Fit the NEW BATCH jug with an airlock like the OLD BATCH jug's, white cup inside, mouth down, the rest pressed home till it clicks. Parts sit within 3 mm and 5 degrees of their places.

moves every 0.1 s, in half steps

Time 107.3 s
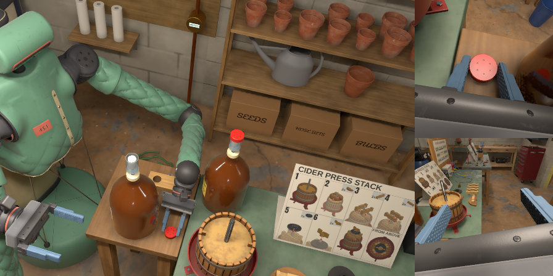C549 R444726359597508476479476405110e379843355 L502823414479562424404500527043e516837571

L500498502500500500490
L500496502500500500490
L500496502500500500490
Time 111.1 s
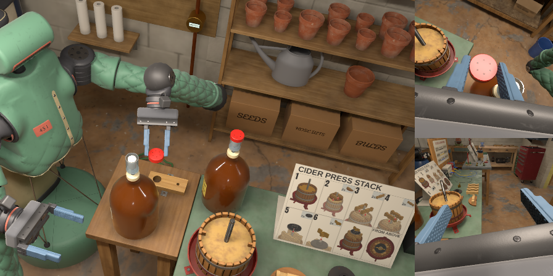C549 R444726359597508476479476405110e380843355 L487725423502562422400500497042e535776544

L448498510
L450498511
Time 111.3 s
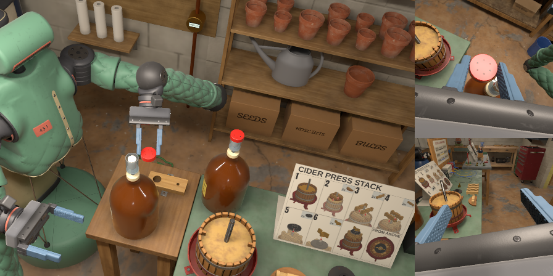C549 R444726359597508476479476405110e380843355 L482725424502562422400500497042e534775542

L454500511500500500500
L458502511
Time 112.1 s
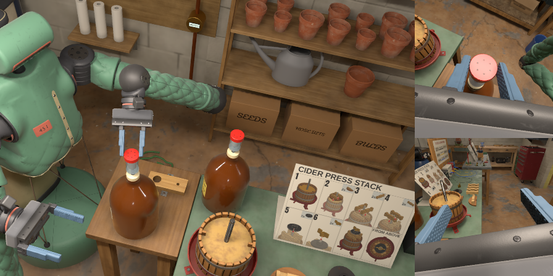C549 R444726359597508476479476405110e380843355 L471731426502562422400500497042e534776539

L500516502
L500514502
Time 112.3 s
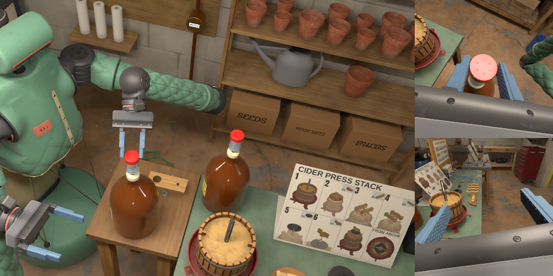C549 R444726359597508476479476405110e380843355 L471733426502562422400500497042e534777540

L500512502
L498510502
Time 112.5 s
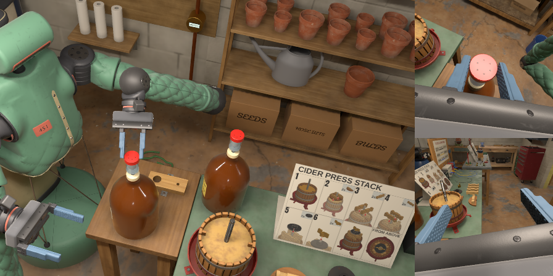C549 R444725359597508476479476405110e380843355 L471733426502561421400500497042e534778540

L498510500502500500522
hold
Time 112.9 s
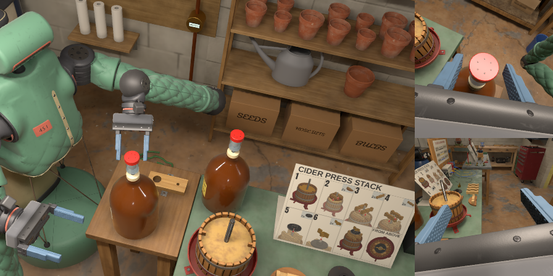C549 R444726359597509476479476405110e380843355 L471735425502562422400500497064e534779540

hold
hold
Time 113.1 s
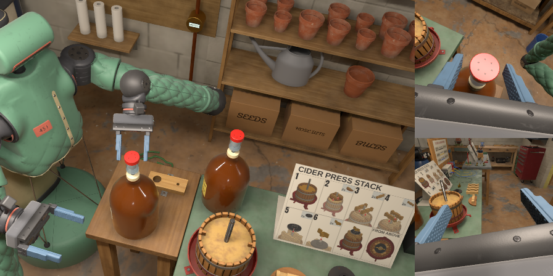C549 R444726359597508476479476405110e380843355 L471735425502562422400500497064e534779540

hold
hold
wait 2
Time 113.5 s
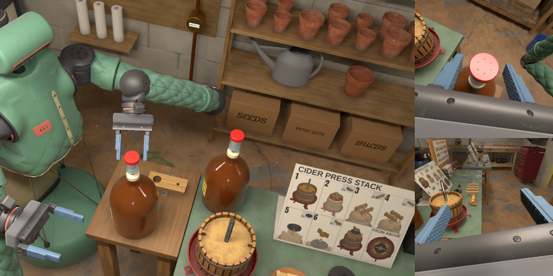C549 R444726359597508476479476405110e380843355 L471735425502562422400500497064e534779540

L497492526
L497482550
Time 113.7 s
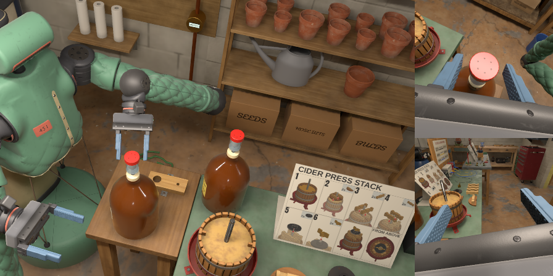C549 R444726359597508476479476405110e380843355 L471735427502562422400500497064e534779542

L498456558e505486526
L498432552e504470510
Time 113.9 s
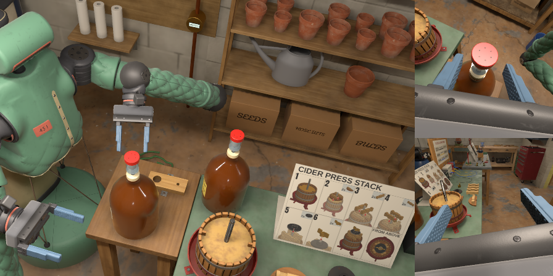C549 R444726359597508477479476405110e380843355 L470733431502562422400500497064e535777545

L499414538e502452498
L499414524e502448496
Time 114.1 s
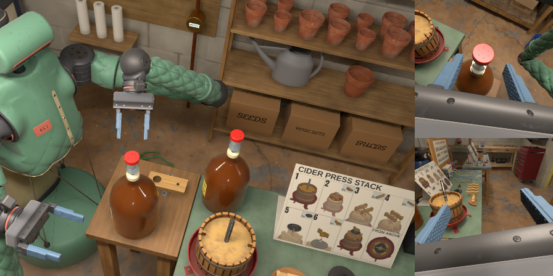C549 R444726359597508476479476405110e380843355 L470723437502562422400500497064e535771545

L499418518
L500428516
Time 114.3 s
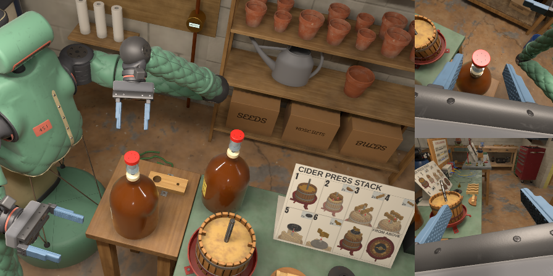C549 R444725359597508476479476405110e379843355 L470716438502562422400500497064e535764544

L498444514
L500454510
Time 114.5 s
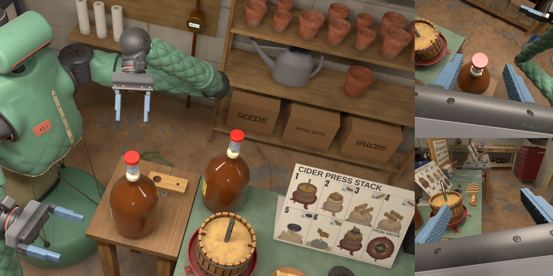C549 R444726359597508476479476405110e379843355 L470708440502562422400500497064e535760543

L500474508
hold
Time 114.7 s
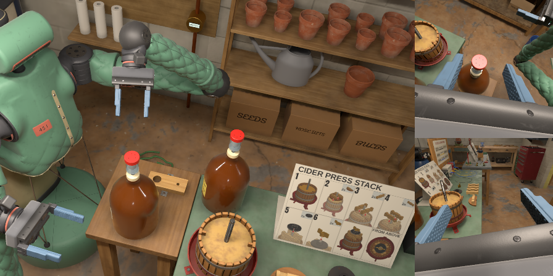C549 R444726359597508476479476405110e379843355 L470705440502562422400500497064e535757543

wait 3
L498496504
L498498504
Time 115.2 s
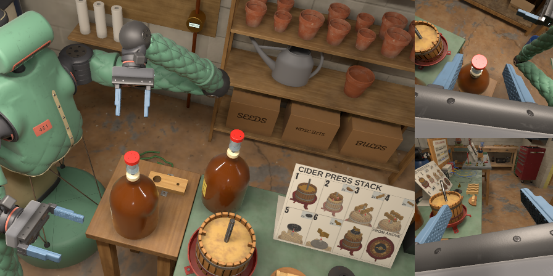C549 R444726359597508476479476405110e379843355 L470705440502562422400500497064e535757543

L498498504
hold
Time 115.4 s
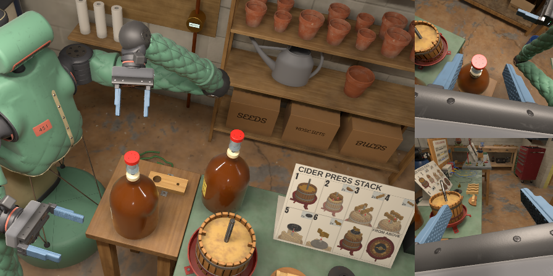C549 R444726359597508476479476405110e379843355 L470705440502562422400500497064e535757543

hold
hold
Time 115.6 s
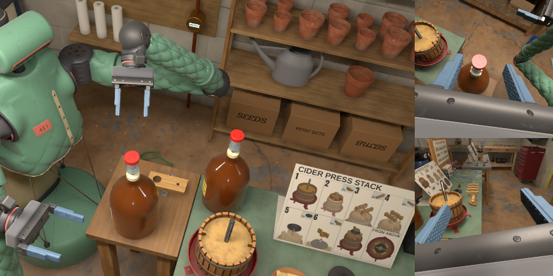C549 R444726359597508476479476405110e379843355 L470705440502562422400500497064e535757543

hold
hold
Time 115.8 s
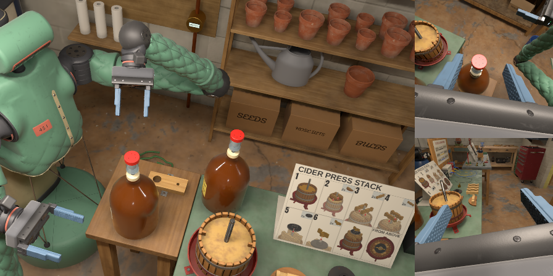C549 R444726359597508476479476405110e379843355 L470705440502562422400500497064e535757543

hold
hold
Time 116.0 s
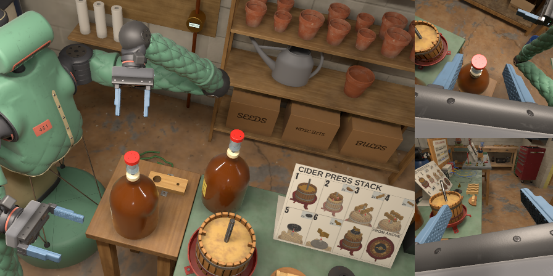C549 R444726359597508476479476405110e379843355 L470705440502562422400500497064e535757543

done
